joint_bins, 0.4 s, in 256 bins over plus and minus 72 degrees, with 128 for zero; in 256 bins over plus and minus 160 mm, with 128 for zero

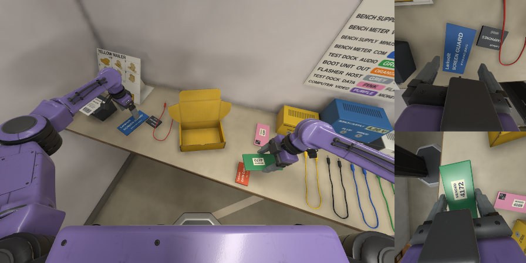R joints 84 90 82 131 -62 -79 -30, 360 -266 126, -1 34 -94, 100 0 -1, 69. L joints 85 38 79 52 -57 -90 5, 644 350 93, 2 -2 -100, -58 -82 0, 94. Torso joints 803. Base. Head 0 56. Camera 122 0 687, 56 0 -83, 0 -100 0

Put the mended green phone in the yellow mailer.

126 88 134 109 126 128 148 158 127 126 128 124 129 128 125 255 128 128 128 128 128 128
